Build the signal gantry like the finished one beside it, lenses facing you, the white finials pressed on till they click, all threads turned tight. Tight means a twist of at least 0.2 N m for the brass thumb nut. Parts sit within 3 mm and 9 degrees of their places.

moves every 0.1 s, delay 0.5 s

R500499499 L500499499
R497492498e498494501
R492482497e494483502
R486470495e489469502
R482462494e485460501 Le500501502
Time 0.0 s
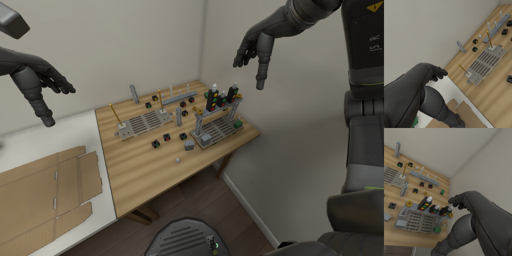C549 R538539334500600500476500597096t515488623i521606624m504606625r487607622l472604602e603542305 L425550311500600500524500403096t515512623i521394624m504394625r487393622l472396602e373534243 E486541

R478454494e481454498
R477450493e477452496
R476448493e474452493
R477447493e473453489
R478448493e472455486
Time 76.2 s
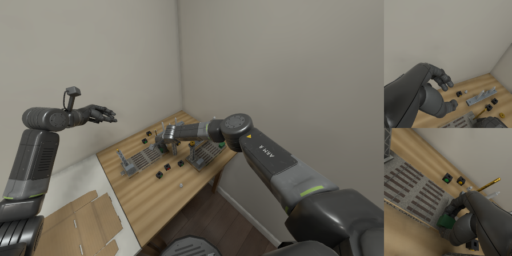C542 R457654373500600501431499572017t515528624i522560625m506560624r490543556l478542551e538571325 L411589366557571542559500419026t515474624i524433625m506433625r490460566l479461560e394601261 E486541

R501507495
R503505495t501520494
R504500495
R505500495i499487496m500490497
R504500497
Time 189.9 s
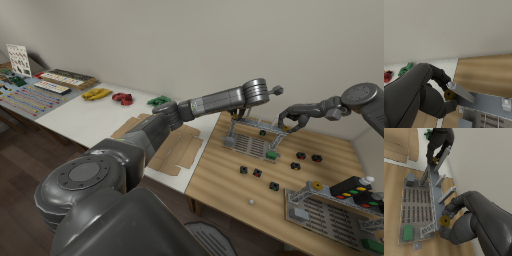C546 R595603346493600499447497585023t515528625i524566626m506566626r490540566l479539559e602557251 L547603368506600504521503402023t515473624i524435625m506435625r490460565l479461559e473578341 E540543

R499497500501538501500t507519494i499490497m500495498l500500498 L500497502500537499500l501499498e473493501
R498497501500540501500t508514496i499492498m500497499r500500497l500500498 L501497502500539499500t501469486i498513495m501513494r500500497l500500498
R497497501500540500500t509510498l500500498 L501497502500539499500t499473488i498511496m501511495l500500498
R495498501501540500500t509504500i499495499m500501501r500501497l500501498 L501497502500540499500t498477491i498508497m501508497r500499497l500500498
R495498501501540500500t509502501i499497500m500502502l500501498e477492524 L502498501500540499500t497481493i499506498m501506498l500499498
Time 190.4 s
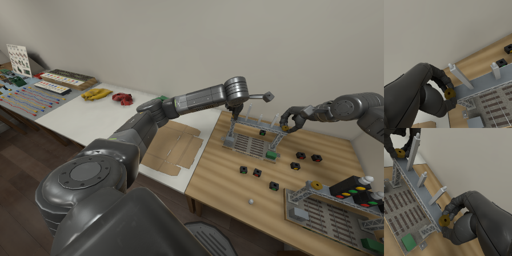C546 R595603346494600503499497600017t510531624i524564625m506563624r490540563l479540556e610550243 L547603368507600500466502406016t517469623i523438624m505438624r490460563l479461556e458577344 E540543

R496498501500540500500t509502501 L501498501500540499500t497484494i499505498m501504498r500499498
R495499502500536500500t509502501r500502500l501500500 L501499501500536499500t496486495i500504499m501504498l500499499
R496499502500523500500r500501501l501500502 L501499501500522498500t497488496i499503499r499499499l500499499
Rt510503500r500500503l501499503 L502498500500509499500t498481494i499507498m500508497
Rr500499503l500499503 Lt498477491i498509497m500510496r499499499
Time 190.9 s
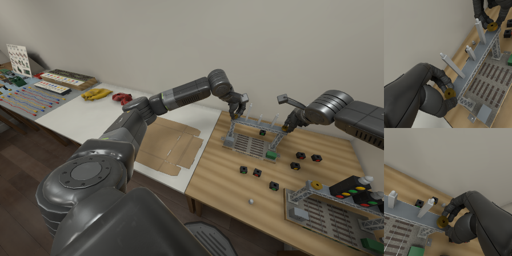C546 R596603346497600507562497578009t506537622i524561625m506559623r490540559l478540553e606543248 L547603368505600495415502448016t518469624i523438624m505438624r490460559l479460553e448574344 E540543

Rt510503500i500499500r500499503 Lt499474489i498511496m500511495r500499499
R500499499500500500500l500500502 L500499499t499473489
Rr500500502 Lt499471489i498513496m499513495
Lm499514495
R499499501
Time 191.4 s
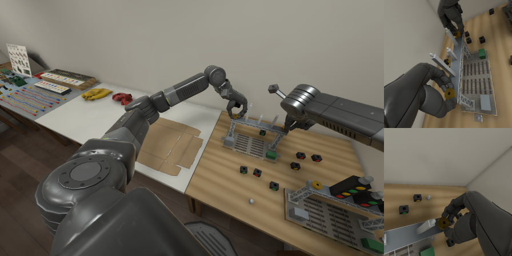C546 R596603346501600508591496541013t505533623i523560625m506561625r490542559l479540554e597542257 L547603368504600493400503493017t517470623i524438624m506437624r490458557l478459551e451574345 E540543

Rl501500501
R498499502t504502500 Lt499484495i499507498m500508497
R497500503500499501500t501500500i500501500l500500499 L501499501500498500500t500498500i500501500m500501500
R496500503500498501500t500499500m500501500l499500499 Lt500501500i500499500m500499500
R497500502500498501500t502498500i500502500m500502500 L500499501500497500500i500498500m500498500
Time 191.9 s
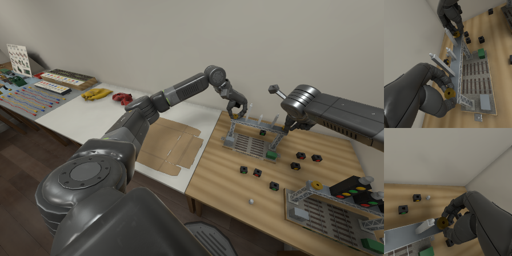C546 R596603346501600508591496541014t507532624i523560626m506561625r490541563l479540557e597542257 L547603368504600493400503494016t516469624i524438624m505438625r490457556l478459551e451574345 E540543

R498499501500497501500t503498500i500503500m500503500 L500499501500497501500t499500499i500497500m500497500
R499498500500496501500t503498500i500503500m500503500 L500499500500496501500t499501499i500497500m500497500
R499498499500488501500t507496501i500506500m500505500r500500501l501500501 L501498498500487500500
R500497499500472500500t511496501r500500502l501500502 L500498498500471500500
R501497499500459500500t512498501m500503501l501499502e525501475 L500497498500459500500i500501500
R503498498500454500500t510500500l500500502 L500497498500454500500
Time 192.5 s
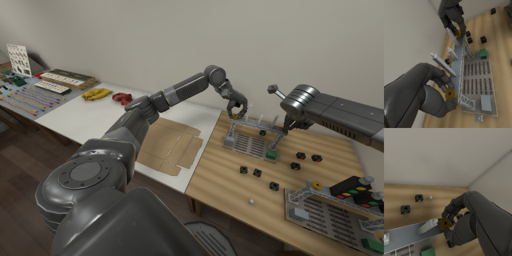C546 R595603346500600508590496543018t504529623i523562626m506562625r490541563l478540556e597542257 L547603368504600493401503491021t516472624i524436625m505436625r490457556l478459551e451574344 E540543

R502499499500454500500t507501500l500500501 L500498498500454500500
R501499500500457501500t504502500r500499501l500500501e512509486 L501499498500457500500t501499500
R500499500500460501500t499502500 L501499498500460500500
R499499499501462500500t496501500 L500499498500461500500
R497501498501462500500t495501500 L499499497500461501500
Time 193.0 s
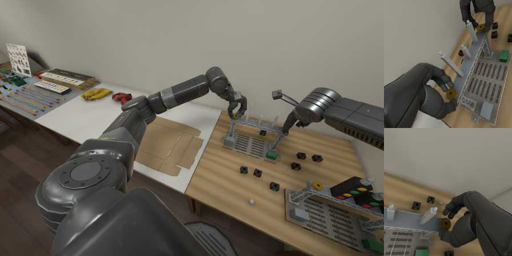C546 R595603346497600507564497577030t515523624i523568626m506568625r490541565l479539558e604542250 L547603368506600495414503450025t515474623i524434625m505434625r490457556l478459551e448573344 E540543

R499500498500461500500 L500500497500461501500t502498500
R502499499500460500500 L501500498500460501500
R502500500500462500500 L501500498500463501500t501498500e539500495
R500500499501476500500 L500499498500476501500
hold
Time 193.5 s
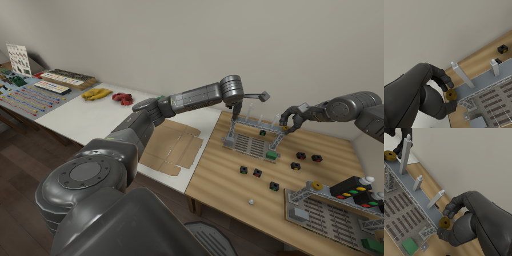C546 R595603347493600503497497600028t517525624i523568626m506568626r490540566l479539560e610548243 L547603368508600500469503405025t515474624i524435625m505434625r490457556l478459551e456576344 E540543

L499499499t501498499
hold
Lt500498499
L500499499
Rt500504500i500496500m500496500 L500499499500501500500t499502501i500502501m501502501r500502510l501502509
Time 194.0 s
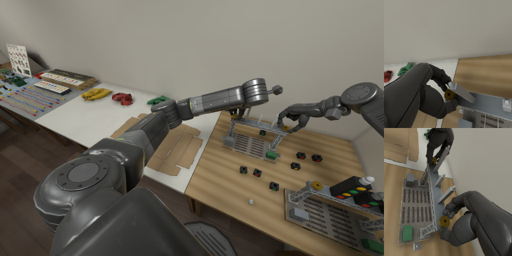C546 R595603346492600499445496583028t515525624i523568625m506568626r490540566l479539560e601557252 L546603368507600505524503403024t516474624i524435625m505434625r490457556l478459551e473577342 E540543

R499498499500504500500t500507499m500496499 L500498499500504500500t499496500i499502500m501502500l501502508
R498498498499510500500t502524492i499488496m499488495r500501498l500500498 L499498499500511500500t501478494i498510497m500510496r500501506l500501505
R499499498499522500500t505539482i498481493m499482491r500500497l501500497 L499499499500523500500t504458481i497521491m499520490r500499498l500499498
R499498498500533500500t505536483m499485493r500500497 L499498499500533500500t505457477i497522490m499520489r500500497
R498498499501538500500t506532486m500489496r500500497l501501497 L498498500500537500500t504461480i497518492m500518491r500500497
R499497500501538500500t507523491i497487496m500492497r500500497e508475489 L499498502500538500500t502466484i496516494m502516493r500500497l501499498e465494503
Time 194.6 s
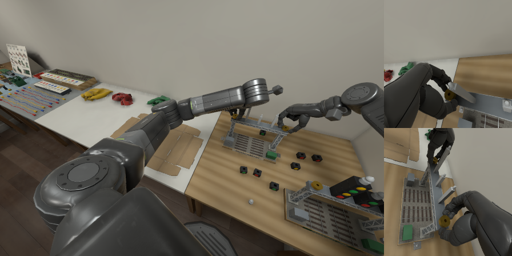C546 R595603347493600499445497583024t515527624i523566626m506566626r490540566l479539560e601557252 L547603368506600504523503403024t516474624i524436626m506435625r490459561l479460555e473577342 E540543

R500497500501538500500t510516495i498493498m500495499r500500497l500500498 L499497502500538499500t500471487i496514495m503513494l500499498
R501497500500539500500t513509498i498497499m500498500r500500497l500500498 L499497502500538499500t498476490i497511496m503510496r500499497l500500498
R499497500500540501500t510500501i499500500m500505502l500500498 L500498502500539499500t497483495i498507498m502507498r500499497l500500498
R497497500501540501500t509496502i499502500m500507502r500501498l500501498 L500498502500539499500t495490497i499504499m501504499l500499498
R494498500501540501500t508495502r499501501l500500501e482489520 L500498502500539499500t495493498i499501500m500503499r500499498l500499498
